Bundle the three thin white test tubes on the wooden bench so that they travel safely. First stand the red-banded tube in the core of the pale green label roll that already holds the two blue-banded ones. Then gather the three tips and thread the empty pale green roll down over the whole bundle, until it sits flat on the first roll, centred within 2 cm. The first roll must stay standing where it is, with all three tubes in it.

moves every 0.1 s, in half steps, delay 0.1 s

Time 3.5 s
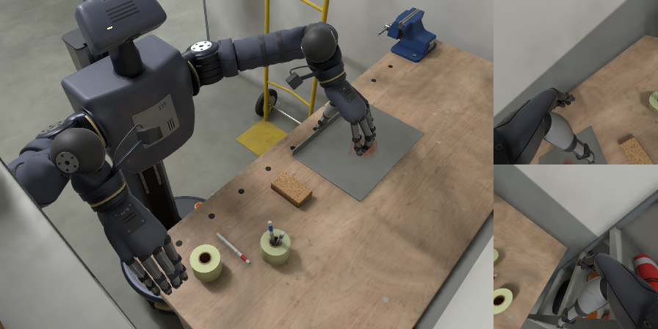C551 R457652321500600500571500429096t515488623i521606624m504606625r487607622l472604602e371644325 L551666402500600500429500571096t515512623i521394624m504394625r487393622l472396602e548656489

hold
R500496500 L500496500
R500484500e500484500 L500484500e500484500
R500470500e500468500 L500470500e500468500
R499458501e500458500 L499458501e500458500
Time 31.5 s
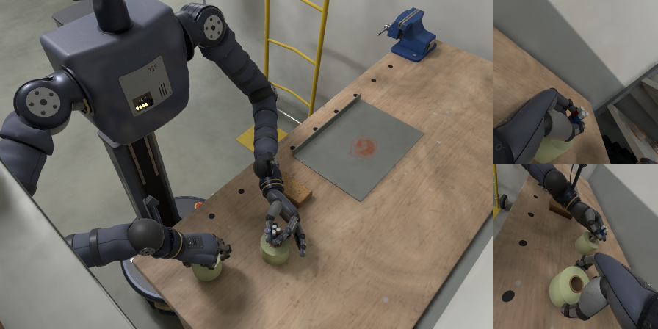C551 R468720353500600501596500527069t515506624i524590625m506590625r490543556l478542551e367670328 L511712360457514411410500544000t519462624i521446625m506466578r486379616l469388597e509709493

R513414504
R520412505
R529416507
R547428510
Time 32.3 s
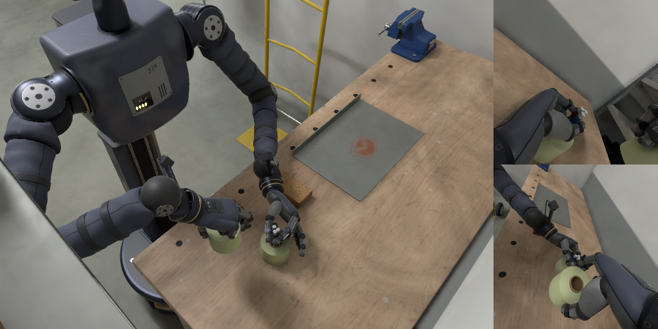C551 R486689357500600500596500527069t515506624i524590625m506590625r490543556l478542551e394663323 L511712360457514411410500544000t519462624i521446625m506466578r486379616l469388597e508709493

R580484518e581488508
R576494517
R570502517t503523498i498487500
R557510514
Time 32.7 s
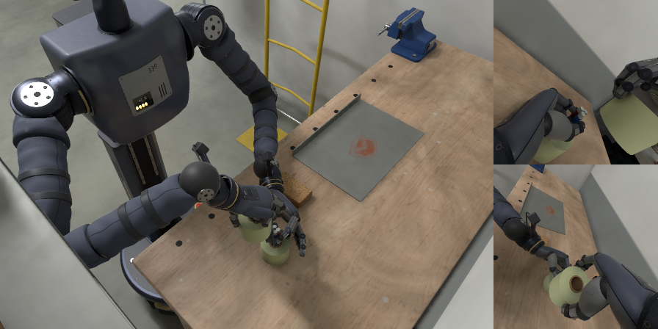C551 R501686360500600500596500527069t515506624i524590625m506590625r490543556l478542551e407661325 L511712360457514411410500544000t519462624i521446625m506466578r486379616l469388597e508709493

R543514509
R524512506
R513510504
hold
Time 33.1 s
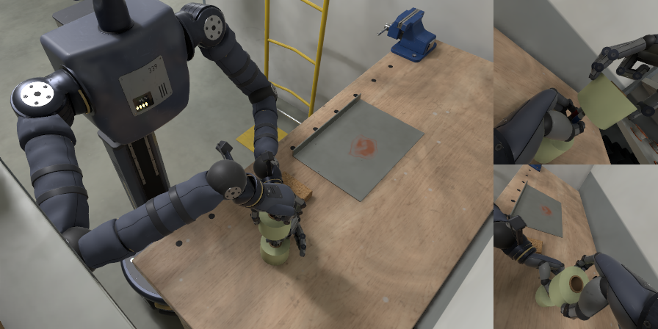C551 R511689362500600500596500527069t516506624i524590625m506590625r490543556l478542551e416662328 L511712360457514411410500544000t519462624i521446625m506466578r486379616l469388597e508709493

hold
hold
R500502500
R499504501t500523498i498487500m501490499
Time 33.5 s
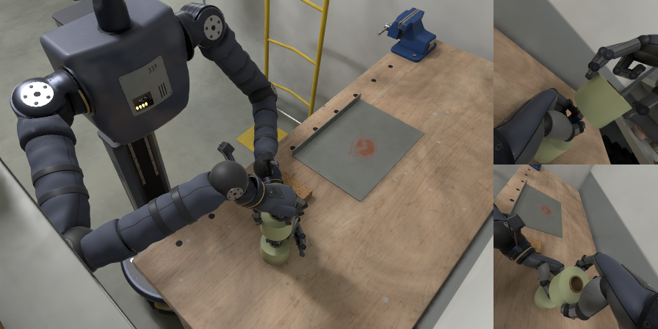C551 R512690362500600500596500527069t516506624i524590625m506590625r490543556l478542551e416663329 L511712360457514411410500544000t519462624i521446625m506466578r486379616l469388597e509709493

R499506501
R499508501
R499508499
R499508499
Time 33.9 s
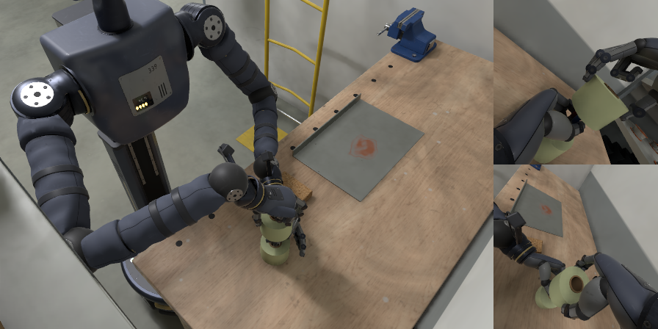C551 R511691363500600500596500527069t515506624i523590625m506590625r490543556l478542551e416663329 L511712360457514411410500544000t519462624i521446625m506466578r486379616l469388597e509709493

R500508500
R500510500
R500512500
R500498500 L500500500t501498499
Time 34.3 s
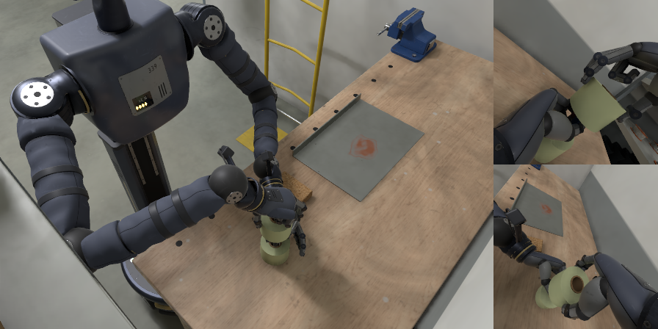C551 R511693363501600500596499527069t514506624i523590625m506590625r490543556l478542551e416664329 L511712360457514411410500544000t519463624i521446625m506466577r486379616l469388597e508709493

Lt501498500
Lt500499500
hold
Lt500501500
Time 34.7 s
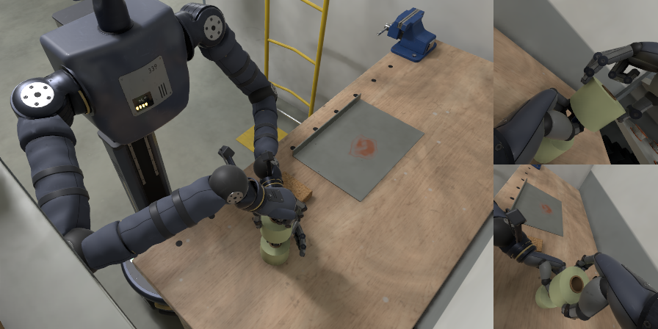C551 R511692362500600500596500527069t514506624i523590625m506590625r490543556l478542551e416664329 L511712360457514411410500544000t519461624i521446625m506466578r486379616l469388597e508709493

hold
hold
R500494500
R500488500500502500500
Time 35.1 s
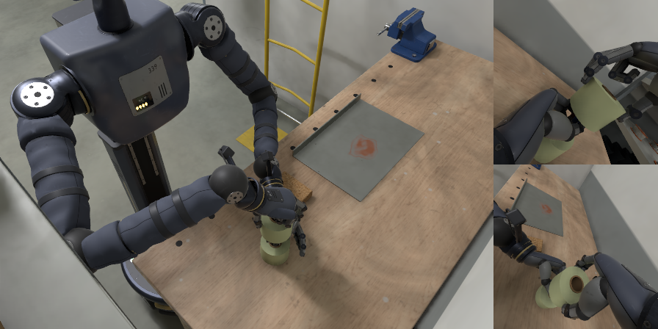C551 R512692362500600500596500527069t514506624i523590625m506590625r490543556l478542551e416664329 L511712360457514411410500544000t519462624i521446625m506466578r486379616l469388597e508709493

R503478497
R507470495
R514466491t503523498
R518466486
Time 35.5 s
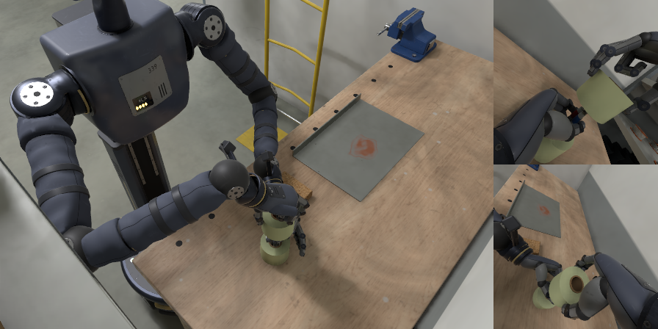C551 R513687362500600500596500526069t514506624i523590625m506590625r490543556l478542551e417662329 L511712360457514411410500544000t519462624i521446625m506466578r486379616l469388597e508709493

R515472486
R511480491
hold
R500496497
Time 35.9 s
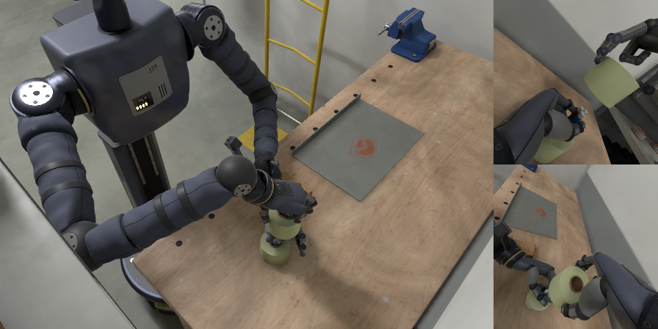C551 R516682359500600500596500526070t516506624i523590625m506590625r490543556l478542551e420659329 L511712360457514411410500544000t519462624i521446625m506466578r486379616l469388597e508709493

hold
hold
R496504504
R491510510
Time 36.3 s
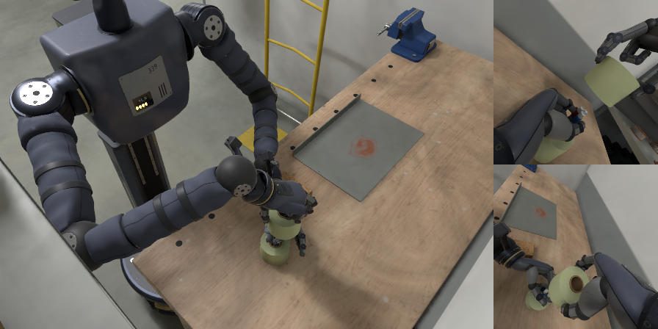C551 R515682359500600500596500526070t516506624i523590625m506590625r490543556l478542551e420658329 L511712360457514411410500544000t519462624i521446625m506466578r486379616l469388597e508709493

R487520515500498503500t500523498
R483526517
R485528514
R489526512
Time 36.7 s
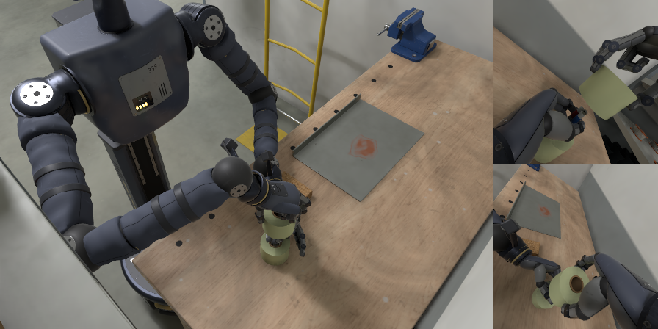C551 R512687362499600500596501527069t515506624i523590625m506590625r490543556l478542551e419661329 L511712360457514411410500544000t519462624i521446625m506466578r486379616l469388597e508709493

R495518506
R499512501
R500506500
hold
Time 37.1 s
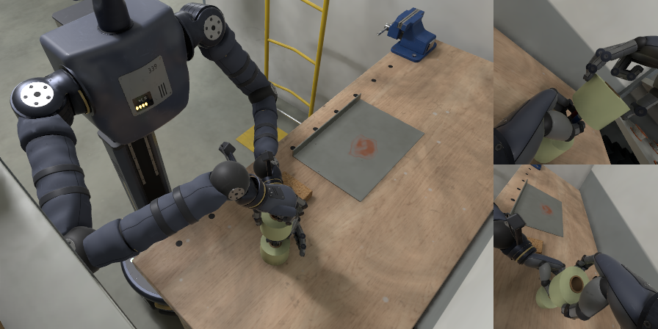C551 R512691363499600500596501527069t515506624i523590625m506590625r490543556l478542551e417664329 L511712360457514411410500544000t519462624i521446625m506466578r486379616l469388597e508709493

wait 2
R500502500
R500504500
R500506500
R500508500
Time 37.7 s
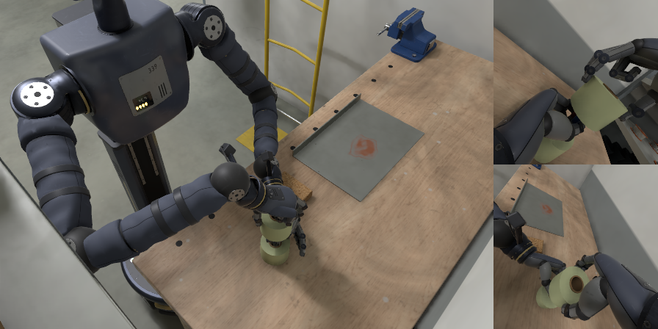C551 R512692363499600500596501527069t515506624i523590625m506590625r490543556l478542551e417664329 L511712360457514411410500544000t519462624i521446625m506466578r486379616l469388597e508709493

R500508500
R497508500
R497508500
R500506500
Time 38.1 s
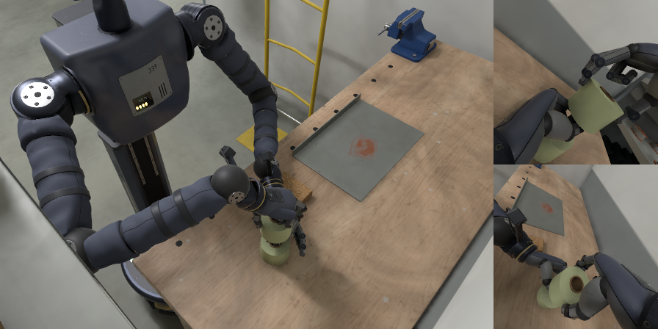C551 R511694363499600500596501527069t515506624i523590625m506590625r490543556l478542551e416665329 L511712360457514411410500544000t519462624i521446625m506466578r486379616l469388597e508709493

hold
hold
R499500501
hold
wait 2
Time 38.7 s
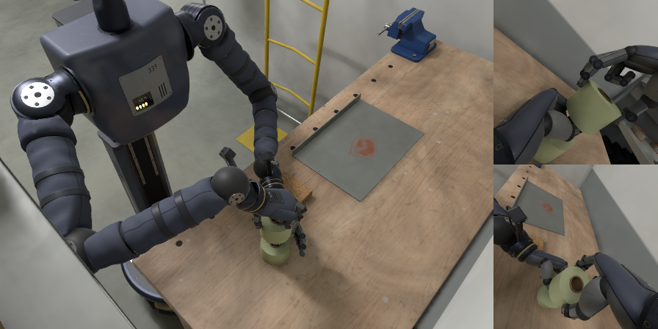C551 R511694363499600500596501527069t515506624i523590625m506590625r490543556l478542551e416665329 L511712360457514411410500544000t519462624i521446625m506466578r486379616l469388597e508709493

Lt501508500i500496500
Lt502509500
Lt502510500
Lt500512501i500496500
Lt499513501i500496500
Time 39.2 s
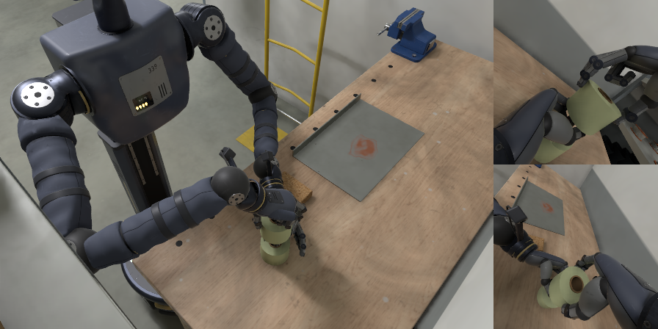C551 R511694363499600500596501527069t515506624i523590625m506590625r490543556l478542551e416665329 L511712360457514411410500544001t521470624i521442625m506466578r486379616l469388597e508709493

Lt499513500i500496500
Lt499510500i500496500
Li500495500
Li500495500
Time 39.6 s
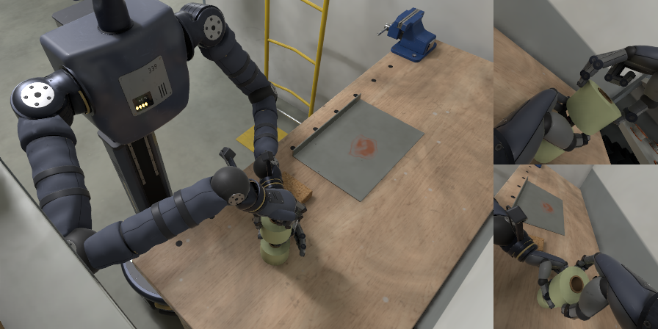C551 R511694363499600500596501527069t515506624i523590625m506590625r490543556l478542551e416665329 L511712360457514411410500544019t519486625i521437625m506466578r486379616l469388597e508709493

Li500494500
Li500494501
Li500493501
Li500493500
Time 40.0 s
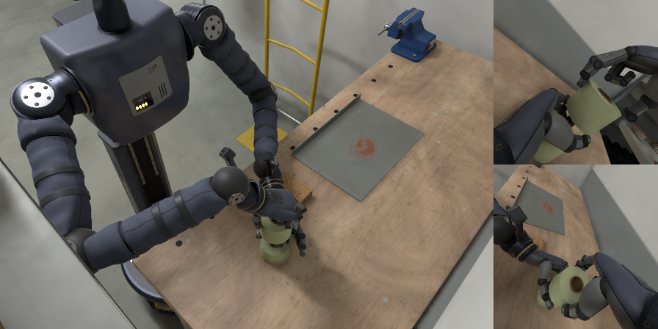C551 R511694363499600500596501527069t515506624i523590625m506590625r490543556l478542551e416665329 L511712360457514411410500544025t519488625i521429625m506466578r486379616l469388597e508709493

L502500504i500494500
L505502510i500494500
Rt502523498 L510502519
L513502530
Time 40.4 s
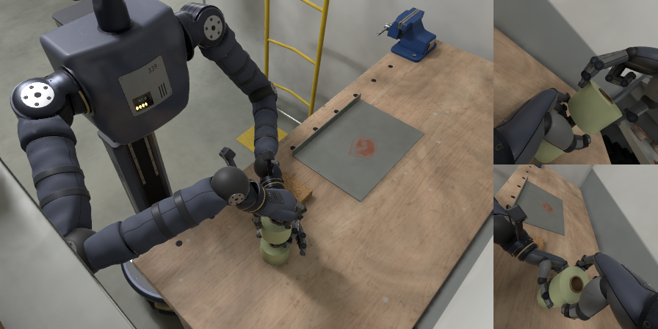C551 R511694363499600500596501527069t515506624i523590625m506590625r490543556l478542551e416665329 L512713361457514411410500544029t519488625i521421626m506466578r486379616l469388597e509709495

L519502544
L527502557
R500502500 L530498562
R500508500 L530492562
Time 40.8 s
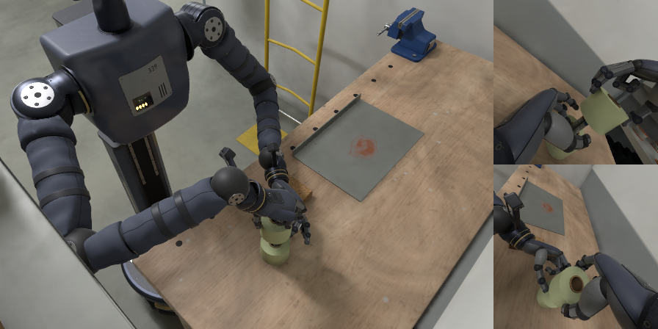C551 R511694363499600500596501527069t515506624i523590625m506590625r490543556l478542551e416666329 L516713372457514411410500544029t519488625i521420626m506466578r486379616l469388597e509705506

R500518500 L529482561
R500526500 L527474559
R499532499 L526468555
R499534499 L524468551
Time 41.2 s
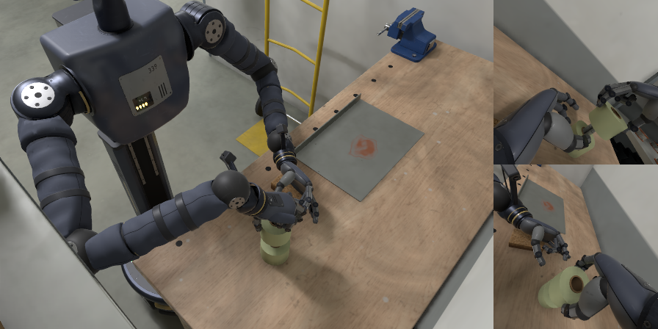C551 R512699363499600500596501527069t515506624i523590625m506590625r490543556l478542551e415668330 L523709385457514411410500544030t519488625i521420626m506466578r486379616l469388597e511698518

R497534500 L519474539
R500530500 L513482525
R500524500 L508492512
R500516500 L502498504
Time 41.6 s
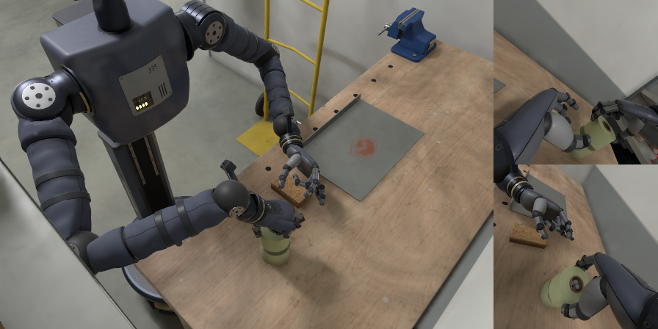C551 R511706363499600500596501527069t515506624i523590625m506590625r490543556l478542551e414671331 L526704393457514411410500544030t519488625i521420626m506466578r486379616l469388597e512693524

R500510500
R500506500
hold
hold
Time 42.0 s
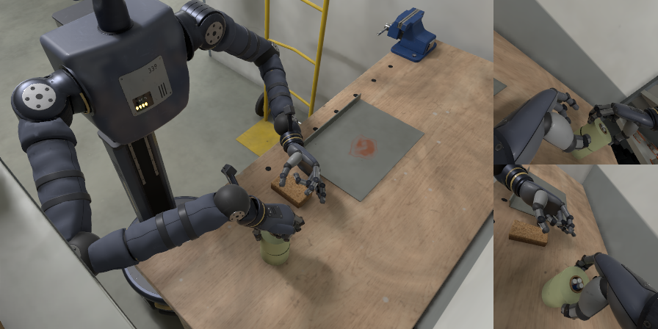C551 R512708363499600500596501527069t515506624i523590625m506590625r490543556l478542551e414672331 L527704393457514411410500544030t519488625i521420626m506466578r486379616l469388597e512693524

Rt501518499i499490500m500493499
Rt500506500i500497500m500497500
Rt500499500i500501500m500501500
Rt500498500i500502500m500502500
Rt500497500i500503500m500503500
Rt500496500i500504500m500504500
Rt500488500i500511500m500511500r500500503l501498503
Ri500506501m500509500r500499504l500499503
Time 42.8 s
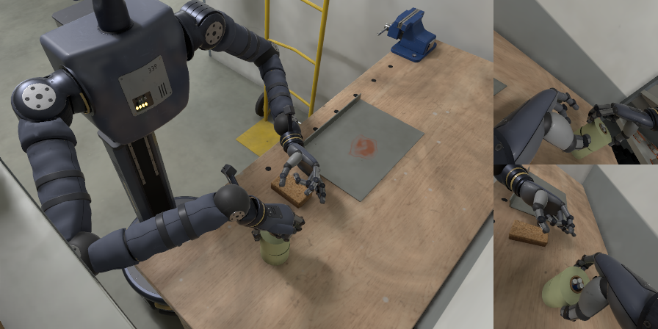C551 R511708363499600500596501527077t515502624i524594625m506594625r490543556l478542551e414672331 L527704393457514411410500544030t519488625i521420626m506466578r486379616l469388597e512693524

Ri500505500m500505500r500498507l500499504
Rm500501500r500499504
Rr500500504
R500490500t500501500r500500502l500500502
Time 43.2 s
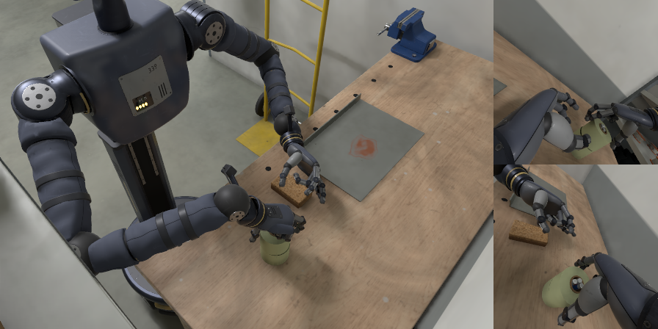C551 R511708363499600500596501527096t515491624i524602625m506602625r490541563l478540556e414672331 L527704393457514411410500544030t519488625i521420626m506466578r486379616l469388597e512693524

R499478499r500500502e501484493
R497462500r500500502
R495448503r500500502l501500501
R484438509r500499501l501499502
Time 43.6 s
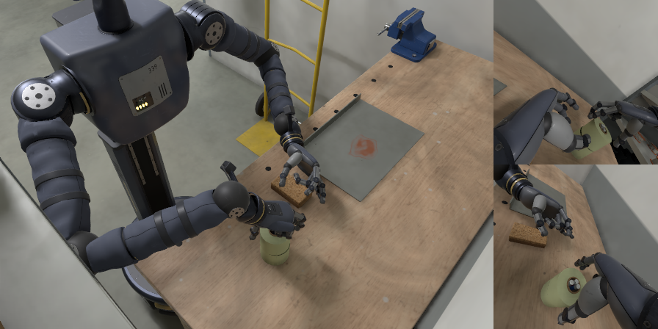C551 R511704363499600500596501527096t515492624i524602625m506602625r490541565l478540557e414669330 L527704393457514411410500544030t519488625i521420626m506466578r486379616l469388597e512693524

R470434516
R455436524
R446442527
R456456522
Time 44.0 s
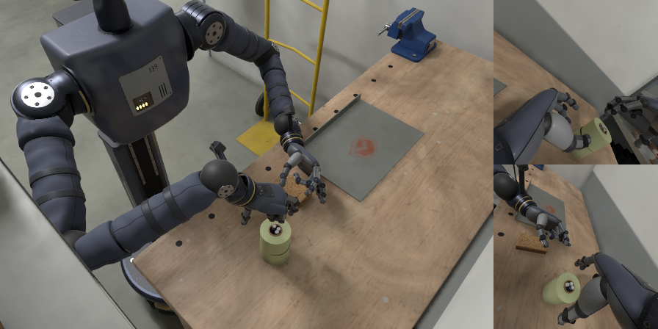C551 R504688367499600500596501527096t515492624i524602625m506602625r490540566l479539559e411663327 L527704393457514411410500544030t519488625i521420626m506466578r486379616l469388597e512693524

R471472514
R486486506
hold
hold
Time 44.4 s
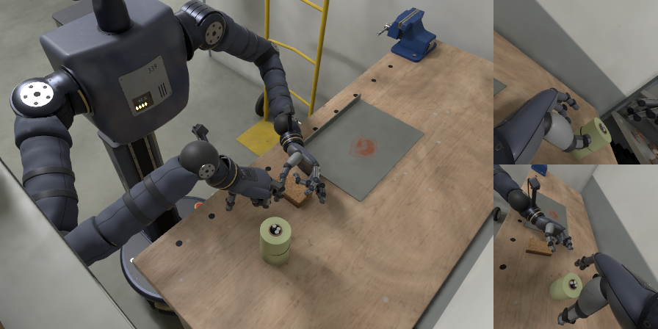C551 R498683369499600500596501527096t515492624i524602625m506602625r490540566l479539559e409661326 L527704393457514411410500544030t519488625i521420626m506466578r486379616l469388597e512693524

hold
hold
hold
hold
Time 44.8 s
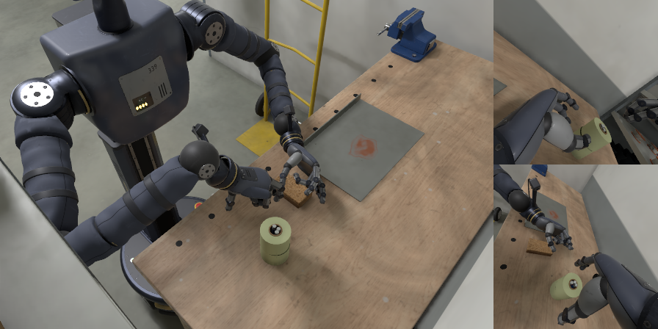C551 R498683369499600500596501527096t515492624i524602625m506602625r490540566l479539559e410661326 L527704393457514411410500544030t519488625i521420626m506466578r486379616l469388597e512693524

hold
hold
hold
hold
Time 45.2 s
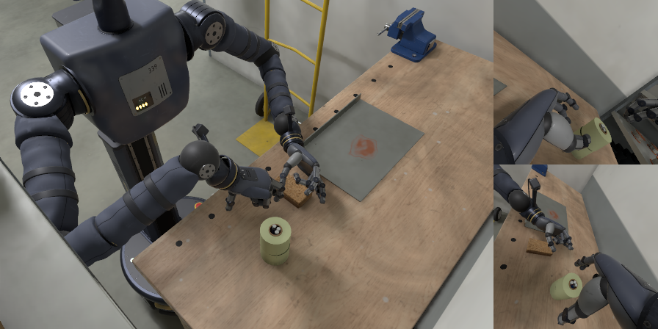C551 R498683369499600500596501527096t515492624i524602625m506602625r490540566l479539559e410661326 L527704393457514411410500544030t519488625i521420626m506466578r486379616l469388597e512693524

done
